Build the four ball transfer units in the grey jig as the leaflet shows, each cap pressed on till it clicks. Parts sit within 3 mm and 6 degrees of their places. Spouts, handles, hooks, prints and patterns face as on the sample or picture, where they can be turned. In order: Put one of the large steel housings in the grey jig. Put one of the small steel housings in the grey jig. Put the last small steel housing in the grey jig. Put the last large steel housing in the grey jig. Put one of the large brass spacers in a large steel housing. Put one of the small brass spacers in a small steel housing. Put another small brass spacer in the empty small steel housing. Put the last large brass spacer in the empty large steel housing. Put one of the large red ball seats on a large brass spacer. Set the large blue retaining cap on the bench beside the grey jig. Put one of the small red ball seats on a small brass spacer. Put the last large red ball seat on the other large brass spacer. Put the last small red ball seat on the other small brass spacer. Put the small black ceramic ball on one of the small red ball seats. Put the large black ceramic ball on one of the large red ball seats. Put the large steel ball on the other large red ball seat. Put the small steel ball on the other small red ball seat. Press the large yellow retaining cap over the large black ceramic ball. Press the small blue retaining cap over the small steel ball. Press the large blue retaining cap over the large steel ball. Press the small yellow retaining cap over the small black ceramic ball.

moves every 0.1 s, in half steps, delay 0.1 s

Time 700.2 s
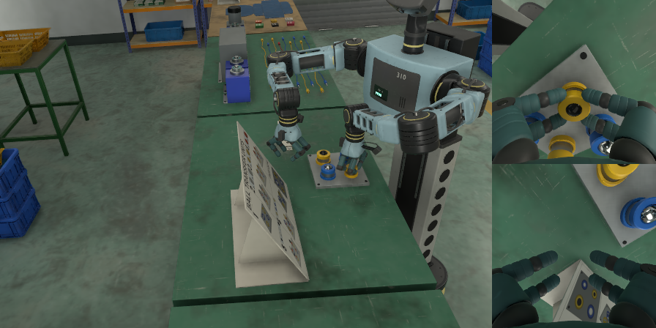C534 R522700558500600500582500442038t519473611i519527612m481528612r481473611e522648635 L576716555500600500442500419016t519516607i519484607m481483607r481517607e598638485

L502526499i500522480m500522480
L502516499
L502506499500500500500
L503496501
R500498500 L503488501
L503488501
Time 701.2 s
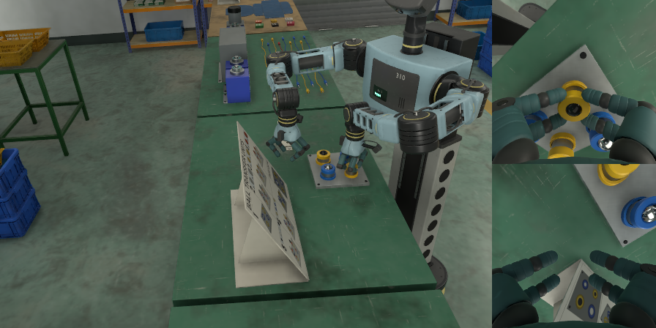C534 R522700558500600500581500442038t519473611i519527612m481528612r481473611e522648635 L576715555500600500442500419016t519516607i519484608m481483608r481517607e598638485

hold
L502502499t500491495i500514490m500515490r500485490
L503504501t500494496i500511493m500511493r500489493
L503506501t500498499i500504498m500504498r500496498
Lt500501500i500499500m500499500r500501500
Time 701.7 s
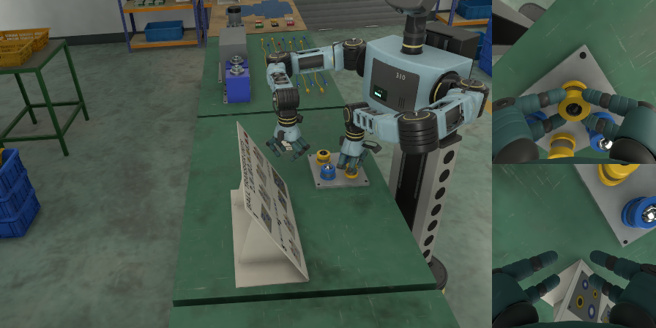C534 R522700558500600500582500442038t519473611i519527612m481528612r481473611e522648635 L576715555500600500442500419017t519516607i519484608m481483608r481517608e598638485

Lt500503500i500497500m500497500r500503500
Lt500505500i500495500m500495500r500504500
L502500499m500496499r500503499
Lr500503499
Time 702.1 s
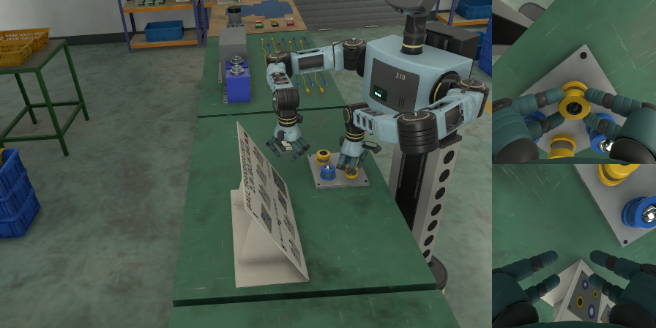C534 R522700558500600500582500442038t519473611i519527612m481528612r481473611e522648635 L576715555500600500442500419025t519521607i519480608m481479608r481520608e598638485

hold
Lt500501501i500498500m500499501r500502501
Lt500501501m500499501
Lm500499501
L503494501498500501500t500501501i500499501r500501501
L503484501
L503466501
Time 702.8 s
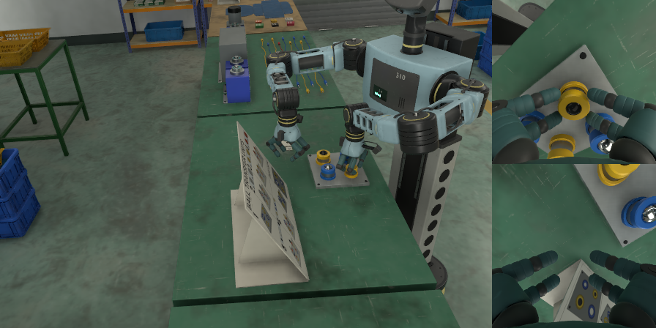C534 R522700558500600500582500442038t519473611i519527612m481528612r481473611e522648635 L576715555500600500442500419030t519523609i519476608m481477609r481523609e598638485

L502446499
L504428489t500504503i500496503m500496503r500504503
L507416477
L511416460499500498500m500496503
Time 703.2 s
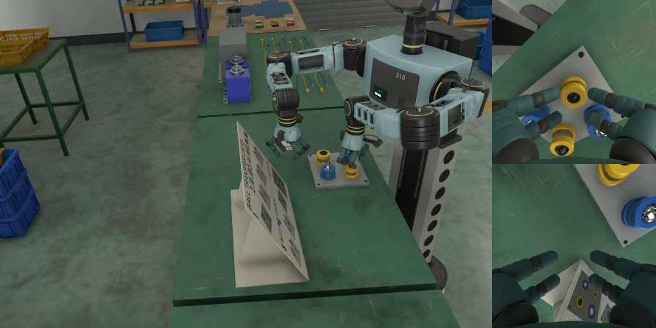C534 R522700558501600500582499442038t519473611i519527612m481528612r481473611e522648635 L576708555499600500442499419033t519524610i519475610m481476609r481524610e599635484

L515424441
L518444424
L521464410e588484443
L524482402
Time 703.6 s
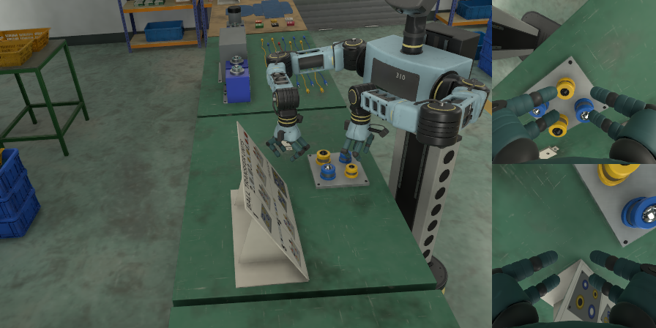C534 R522700558501600500582499442038t519473611i519527612m481528612r481473611e522648635 L578695546500600500442499419039t519527612i519472612m481472612r481527612e608629477

L525494399
L523502406
L519508421
L515512445
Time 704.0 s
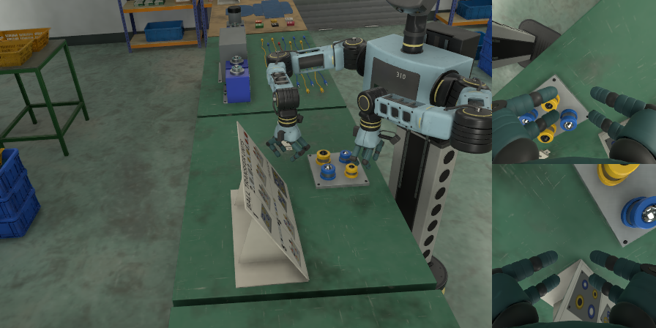C534 R522700558500600500582500442038t519473611i519527612m481528612r481473611e522647635 L581693530500600500442500419039t519527612i519472612m481472612r481527612e625629468

L508516470
L503514488
L501510497
hold
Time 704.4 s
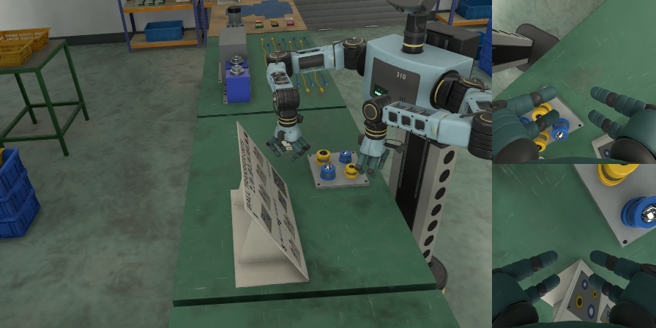C534 R522700558500600500582500442038t519473611i519527612m481528612r481473611e522647635 L583695523500600500442500419039t519527612i519472612m481472612r481527612e632631466

hold
hold
hold
hold
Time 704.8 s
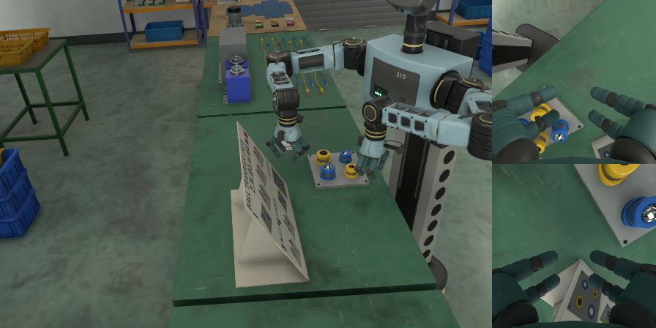C534 R522700558500600500582500442038t519473611i519527612m481528612r481473611e522647635 L583696523500600499442500419039t519527612i519472612m481472612r481527612e632632466

L501500502
hold
hold
hold
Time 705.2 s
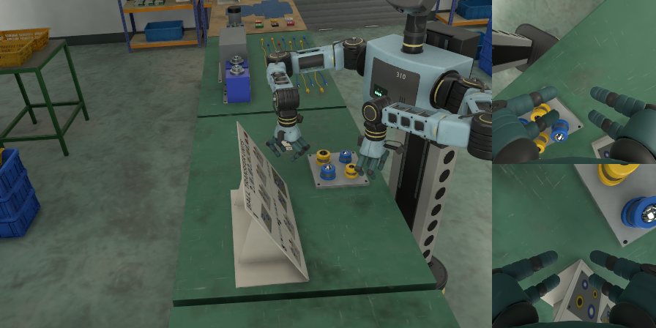C534 R522700558500600500582500442038t519473611i519527612m481528612r481473611e522647635 L583696523500600499442499419039t519527612i519472612m481472612r481527612e632632466

hold
hold
hold
hold
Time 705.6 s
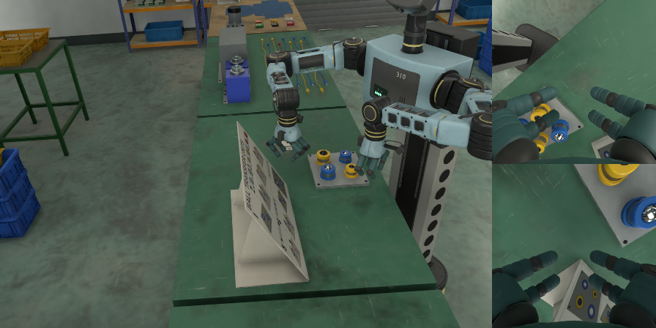C534 R522700558500600500582500442038t519473611i519527612m481528612r481473611e522647635 L583696523500600499442499419039t519527612i519472612m481472612r481527612e632632466

done
